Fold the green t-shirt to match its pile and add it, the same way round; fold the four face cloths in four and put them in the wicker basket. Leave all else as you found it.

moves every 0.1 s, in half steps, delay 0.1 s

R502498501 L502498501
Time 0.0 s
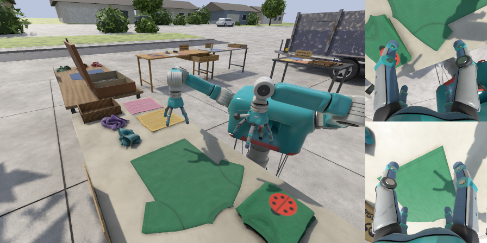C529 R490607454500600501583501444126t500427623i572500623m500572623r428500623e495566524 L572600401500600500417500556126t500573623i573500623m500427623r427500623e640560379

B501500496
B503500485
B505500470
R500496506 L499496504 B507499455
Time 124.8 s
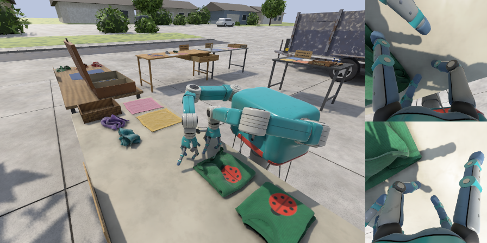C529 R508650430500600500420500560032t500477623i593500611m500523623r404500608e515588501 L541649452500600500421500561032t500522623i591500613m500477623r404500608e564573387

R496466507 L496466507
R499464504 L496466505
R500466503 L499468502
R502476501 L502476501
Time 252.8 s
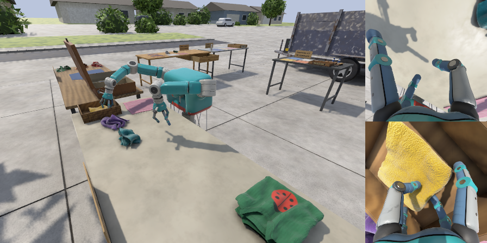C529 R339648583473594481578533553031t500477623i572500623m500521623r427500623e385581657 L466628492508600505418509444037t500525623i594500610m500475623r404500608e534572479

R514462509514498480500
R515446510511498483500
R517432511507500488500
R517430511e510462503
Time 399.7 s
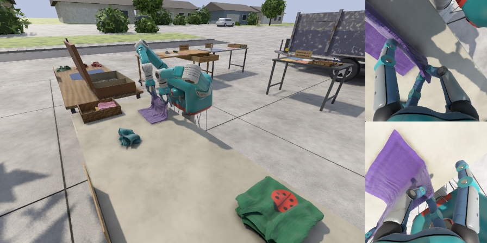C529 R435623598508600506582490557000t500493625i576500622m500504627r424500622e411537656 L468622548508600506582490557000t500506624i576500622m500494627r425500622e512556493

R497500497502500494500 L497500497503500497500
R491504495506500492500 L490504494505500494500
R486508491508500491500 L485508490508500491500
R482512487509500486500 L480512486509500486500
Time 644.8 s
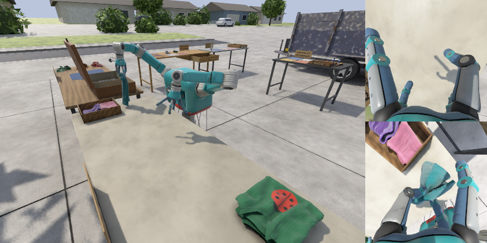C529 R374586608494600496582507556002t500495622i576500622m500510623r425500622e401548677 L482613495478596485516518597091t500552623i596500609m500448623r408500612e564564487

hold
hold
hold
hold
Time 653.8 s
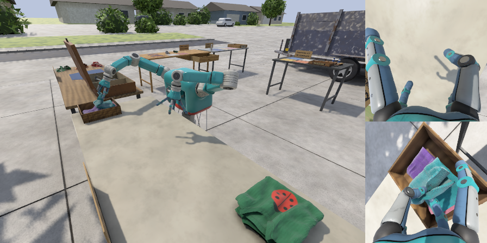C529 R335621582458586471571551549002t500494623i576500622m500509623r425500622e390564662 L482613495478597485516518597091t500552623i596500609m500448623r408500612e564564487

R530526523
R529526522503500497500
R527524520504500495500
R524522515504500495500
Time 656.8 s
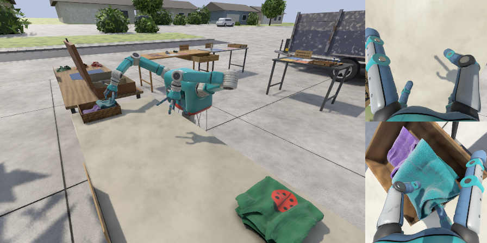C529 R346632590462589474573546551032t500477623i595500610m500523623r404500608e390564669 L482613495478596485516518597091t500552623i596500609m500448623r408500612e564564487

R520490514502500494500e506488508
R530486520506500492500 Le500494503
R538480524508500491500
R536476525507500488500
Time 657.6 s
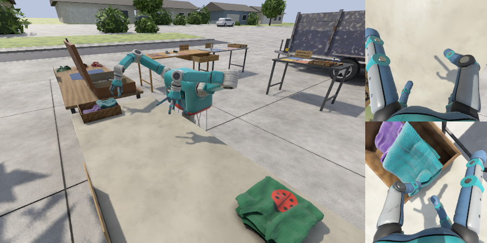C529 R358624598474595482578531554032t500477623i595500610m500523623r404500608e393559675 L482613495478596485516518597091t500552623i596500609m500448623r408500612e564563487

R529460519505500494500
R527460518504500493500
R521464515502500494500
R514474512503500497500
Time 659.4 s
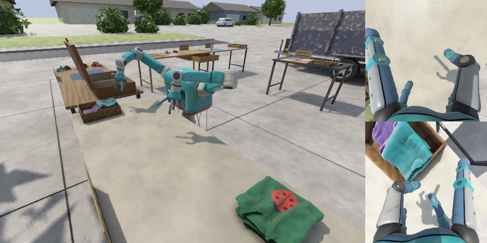C529 R366613603480597486580525555025t500477623i580500621m500514624r426500622e397555680 L482613495478596485516518597091t500552623i596500609m500448623r408500612e564563487

Ri498500501m500496500r509500503
Ri497500501m500495499r507500502
R500496500m500495499
R495498496501500498500i497500501r503500500
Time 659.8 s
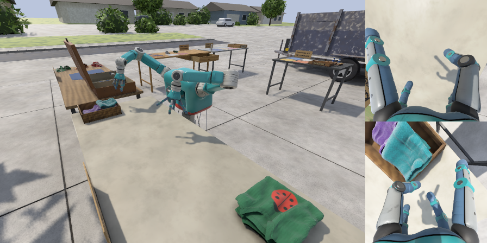C529 R366613603480597486580525555020t500477623i577500622m500510624r436500626e397555680 L482613495478596485516518597091t500552623i596500609m500448623r408500612e564563487

R488502490i495500502r503500500
R477508481503500497500i495500502r503500500
R469512471504500493500i495500502r503500500
R466518469505500491500r503500500
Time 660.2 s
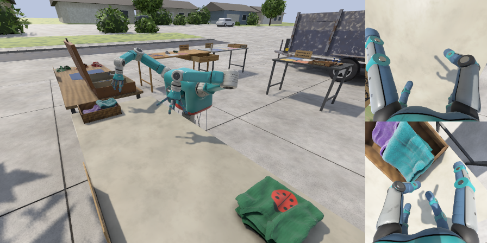C529 R363614601481597487580523555017t500477623i572500624m500507623r440500626e395556676 L482613495478596485516518597091t500552623i596500609m500448623r408500612e564563487

R466524469505500494500i497500501r503500500
R471528473505500494500r503500500
R475532477505500494500i498500500r503500500
R477538481504500495500i498500500r503500500e491522458
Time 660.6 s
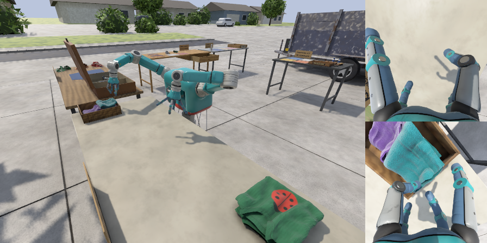C529 R355620594487599492582515556017t500476623i568500625m500506623r444500626e392560665 L482613495478596485516518597091t500552623i596500609m500448623r408500612e564563487

R480544483503500497500i498500500r503500500e493522465
R486546488501500496500i497500500r503500499
R491542495i496500501
R494528498i496500501r503500499
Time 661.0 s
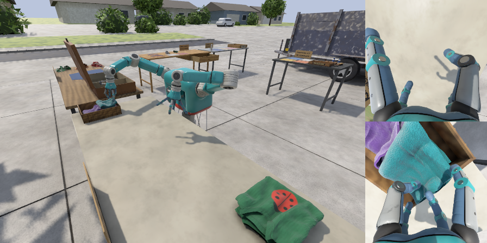C529 R351630591491599494582511556017t500476623i565500626m500506623r447500626e390566657 L482613495478596485516518597091t500552623i596500609m500448623r408500612e564563487

R498518499i496500500r503500499
R498508499i497500500r504500499
R497504497i497500500r504500499
R494502495i497500500r504500499
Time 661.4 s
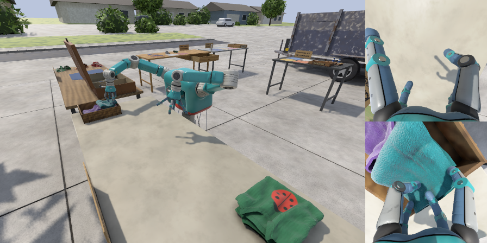C529 R350635590491599494582510556017t500476623i560500626m500506623r451500625e389568656 L482613495478596485516518597091t500552623i596500609m500448623r408500612e564563487

R492502494i496500500r504500499
R491500495
R492500494i497500500
R492498494i497500500r501500500
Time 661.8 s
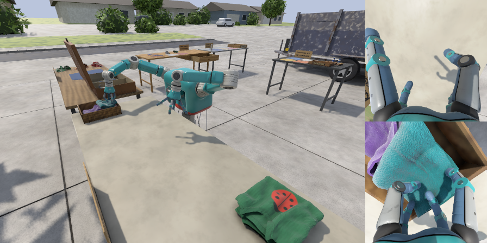C529 R348636589492599494582510556017t500476623i557500626m500506623r456500624e389570654 L482613495478596485516518597091t500552623i596500609m500448623r408500612e564563487

R493498496i497500500
Ri497500500
Ri497500500
Ri497500499
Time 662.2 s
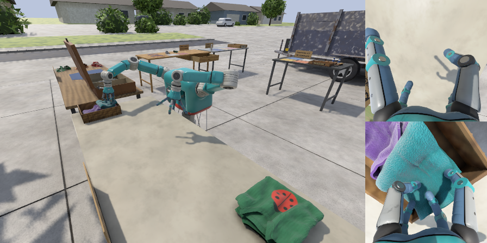C529 R346637588492599494582510556017t500476623i553500626m500506623r456500623e388571652 L482613495478596485516518597091t500552623i596500609m500448623r408500612e564563487

hold
Ri497500499
Ri496500499
R503500500i496500499
R500502500i496500499
R500508500i496500499
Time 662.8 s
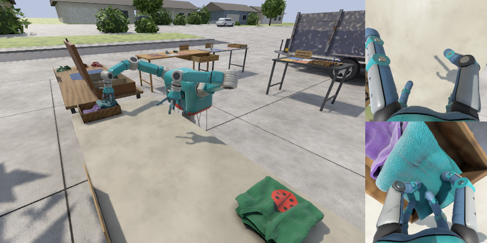C529 R346637588491599494582511556017t500476623i548500624m500506623r456500623e388571652 L482613495478596485516518597091t500552623i596500609m500448623r408500612e564563487

R500510500i496500499
R500510500
R498508499
R495506496
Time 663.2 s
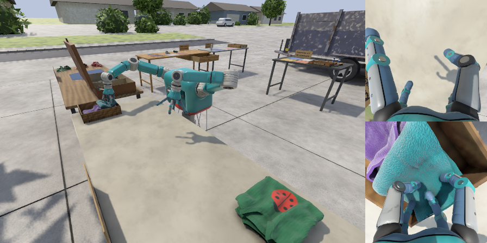C529 R346639587491599494582510556017t500476623i544500623m500506623r456500623e388572651 L482613495478596485516518597091t500552623i596500609m500448623r408500612e564563487

R490504494
R488500493
R490500494
R494498495
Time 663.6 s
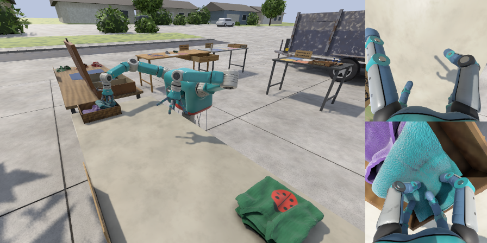C529 R344640586492599494582510556017t500477623i544500623m500506623r456500623e388574649 L482613495478596485516518597091t500552623i596500609m500448623r408500612e564563487

R495498496
hold
hold
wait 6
R500490500
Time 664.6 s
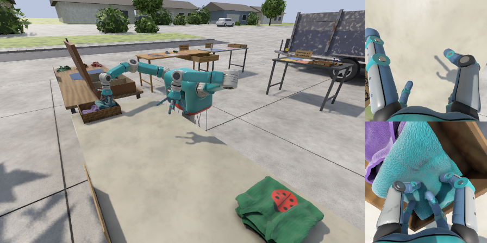C529 R343640585491599494582511556017t500477623i544500623m500506623r456500623e388575648 L482613495478596485516518597091t500552623i596500609m500448623r408500612e564563487

R500480500
R500464500
R502450501
R506440505
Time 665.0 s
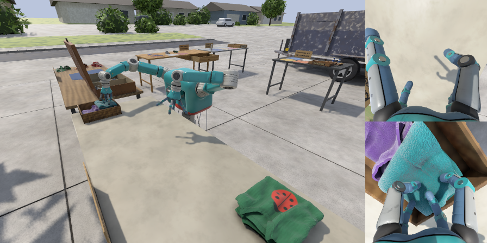C529 R343635585491599494582511556017t500477623i543500623m500506623r456500623e388573647 L482613495478597485516518597091t500552623i596500609m500448623r408500612e564563487

R509434508
R514434509497500503500
R515436510496500507500
R517436514493500512500
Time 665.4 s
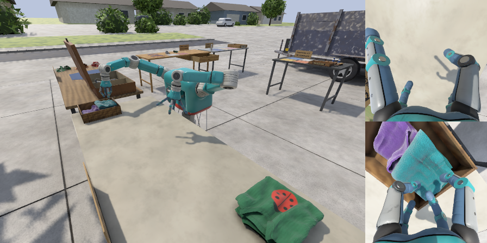C529 R345622586490599493582513556017t500477623i543500623m500506623r456500623e390567650 L482613495478597485516518597091t500552623i596500609m500448623r408500612e564563487

R518436515490500515500e516454550
R520442517489500517500
R518450515490500515500
R512464513494500510500
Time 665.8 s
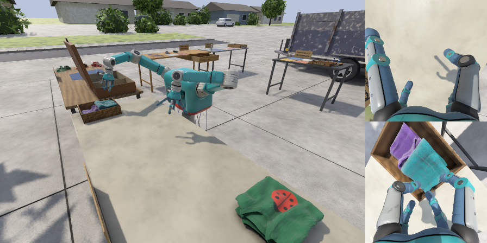C529 R348609589478597485580526555017t500477623i543500623m500506623r456500623e393558660 L482613495478596485516518597091t500552623i596500609m500448623r408500612e564563487

R509476508495500506500
R505488504
hold
hold
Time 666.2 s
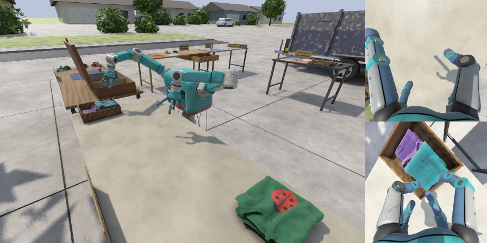C529 R349605591474595482578531554017t500477623i543500623m500506623r456500623e395555665 L482613495478597485516518597091t500552623i596500609m500448623r408500612e564563487

hold
R500502500501500498500
R498510499503500497500
R495522493505500494500
R492532491508500491500
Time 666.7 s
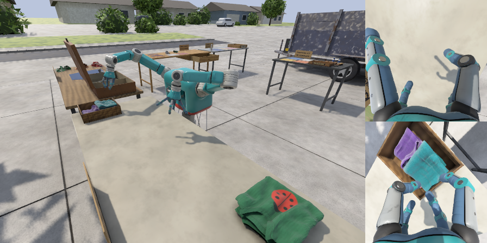C529 R349607590476596484579529554017t500477623i543500623m500506623r456500623e394556664 L482613495478596485516518597091t500552623i596500609m500448623r408500612e564563487

R491542489509500486500
R491548489509500486500
R491550492510500485500
R492550494509500486500
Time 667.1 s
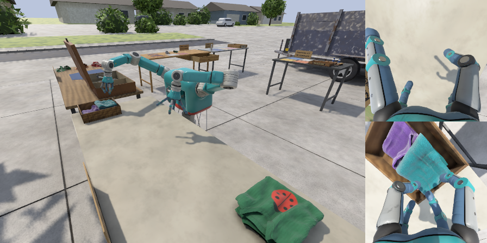C529 R347617588486599491581517556017t500477623i543500623m500506623r456500623e392561657 L482613495478596485516518597091t500552623i596500609m500448623r408500612e564563487

R495550496506500492500
R497550497
R498552499
R498550499
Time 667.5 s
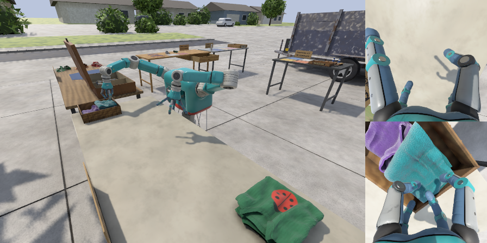C529 R346629587491599495582510556017t500476623i543500623m500506623r456500623e390568651 L482613495478596485516518597091t500552623i596500609m500448623r408500612e564563487

R499546502
R499538502
R502526501
R503516500e500502497
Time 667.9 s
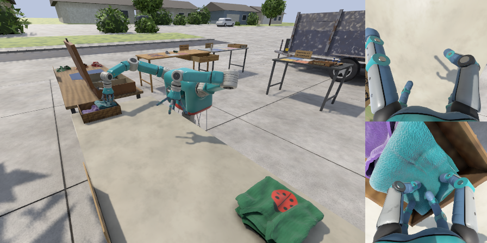C529 R345639587491599495582510556017t500477623i543500623m500506623r456500623e388573651 L482613495478596485516518597091t500552623i596500609m500448623r408500612e564563487

R503506503
R505498504
R508498506
R509498508
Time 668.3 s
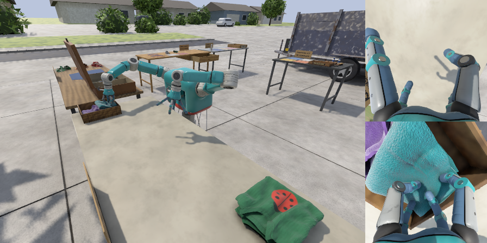C529 R346640587491599494582511556016t500476623i543500623m500506623r457500623e388572651 L482613495478596485516518597091t500552623i596500609m500448623r408500612e564563487

R511498509
R512498507
R509498505
R506498505
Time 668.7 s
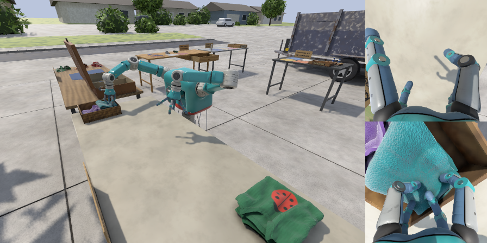C529 R348640589491599494582511556016t500476623i543500623m500506623r457500623e388571653 L482613495478597485516518597091t500552623i596500609m500448623r408500612e564563487

hold
hold
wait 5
R502490501
R502478501
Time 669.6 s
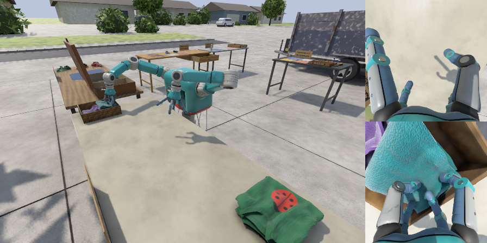C529 R349640589491599494582511556016t500476623i543500623m500506623r457500623e388571654 L482613495478596485516518597091t500552623i596500609m500448623r408500612e564563487

R502460501
R500444500
R500432500m500501500
R501426498499500502500
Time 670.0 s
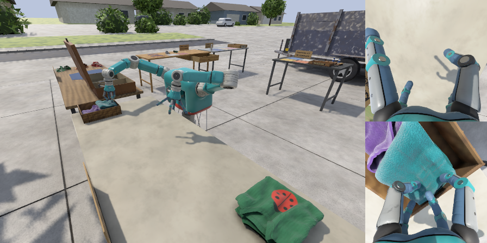C529 R348631589491599494582511556016t500476623i543500623m500506623r457500623e389568654 L482613495478596485516518597091t500552623i596500609m500448623r408500612e564563487

R502430501495500506500
R503434503491500511500
R503436505489500517500
R508442506486500520500
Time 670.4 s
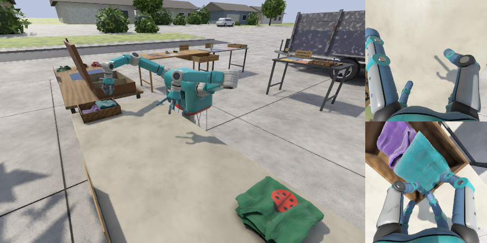C529 R348617589485598490581518556017t500476623i543500623m500507623r457500623e391562657 L482613495478597485516518597091t500552623i596500609m500448623r408500612e564563487

R509448508486500520500e518466544
R508456509487500518500
R505468507491500514500
R503480505495500509500
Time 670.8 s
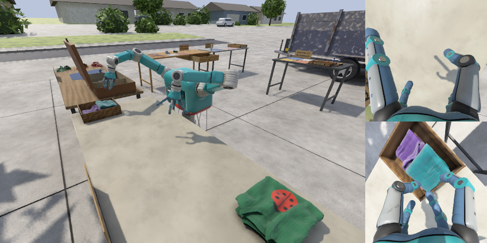C529 R349606590471594480577535553017t500476623i543500623m500507623r457500623e395555666 L482613495478597485516518597091t500552623i596500609m500448623r408500612e564563487

hold
hold
hold
R505494504i544500492m500517500r456500492 Lt500508500m500491500
R512492507498502499500t500491500i551500487m500525500r450500487 Lt500517500m500483500
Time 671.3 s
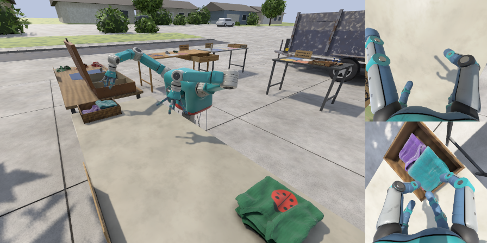C529 R349605591469593479576537553017t500476623i543500623m500507623r457500623e395554668 L482613495478596485516518597091t500552623i596500609m500448623r408500612e564563487

R520488514498504499500t500483500m500532500 Lt500518500m500481500
R529486519500508497500t500476500i517500491m500531500r484500491 Lm500487499
R541484526500510494500t500474500i508500494m500531500r493500495 Lt500505499
R550482531498512493500t500473500m500530500r495500496
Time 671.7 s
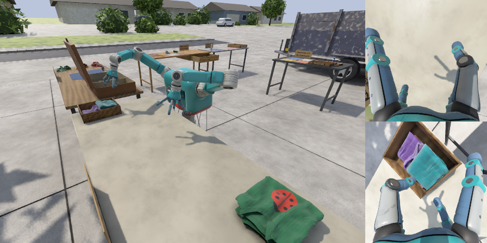C529 R353603593469593480579537550062t500461623i592500612m500536624r409500613e397553671 L482613495478596485516518597126t500571624i596500609m500428623r408500612e564563487

R556482536498514493500t500475499m500528499
R559486539498514493500t500484499
R560490537498516493500t500492499i501500499m500509499r498500499
R560496537496520492500e518490538
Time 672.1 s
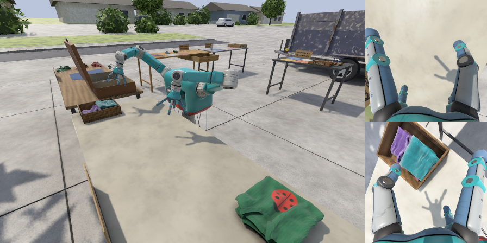C529 R365600601472594481585534541126t500430623i596500609m500570623r405500609e400550681 L482613495478597485516518597126t500572623i596500609m500427623r408500612e564563487

R558498536496524492500e519490537
R560498535498526490500e517494533
R560500535496526489500
R557502532496526492500
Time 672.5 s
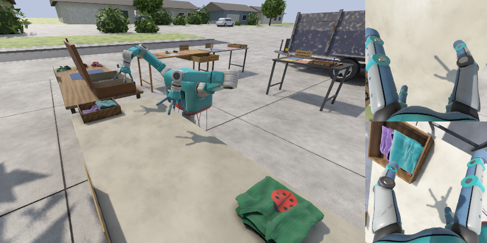C529 R378600608474595483592529525126t500427623i595500610m500573623r404500608e404549689 L482613495478597485516518597126t500572623i596500609m500427623r408500612e564563487

R554504529496524492500
R549506526496522492500
R540504521498518493500
R531504516498514496500
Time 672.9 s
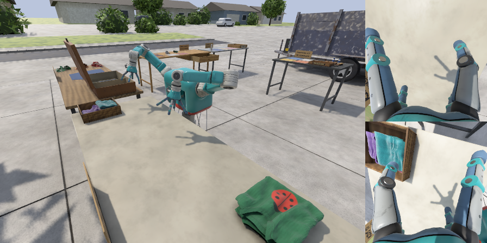C529 R390602615477596484597524506126t500427623i595500610m500573623r404500608e406549695 L482613495478596485516518597126t500572623i596500609m500427623r408500612e564563487

R522502511498510496500
R513500506500506497500
R506498502
R503498503500500500500
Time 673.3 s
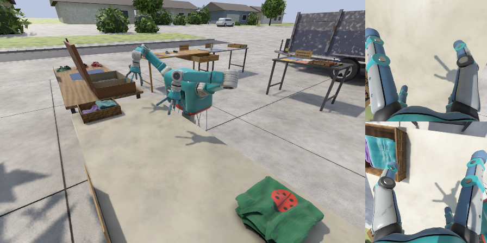C529 R395603617479597485598521498126t500427623i595500610m500573623r404500608e407550697 L482613495478596485516518597126t500572623i596500609m500427623r408500612e564563487

R502498501
hold
hold
hold
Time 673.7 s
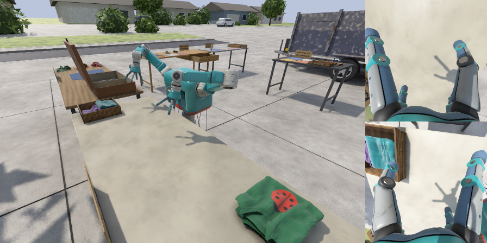C529 R395603617479597485598521498126t500427623i595500610m500573623r404500608e407550698 L482613495478596485516518597126t500572623i596500609m500427623r408500612e564563487

hold
hold
hold
hold
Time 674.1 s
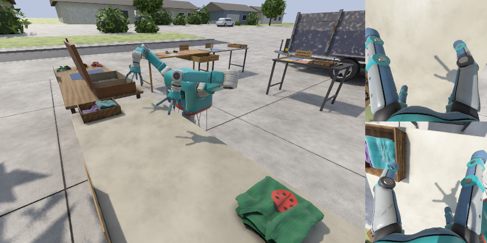C529 R395603617479597485598521498126t500427623i595500610m500573623r404500608e407550698 L482613495478596485516518597126t500572623i596500609m500427623r408500612e564563487

hold
hold
hold
hold
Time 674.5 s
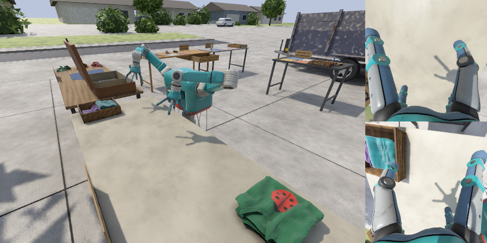C529 R395603617479597485598521498126t500427623i595500610m500573623r404500608e407550698 L482613495478596485516518597126t500572623i596500609m500427623r408500612e564563487

done
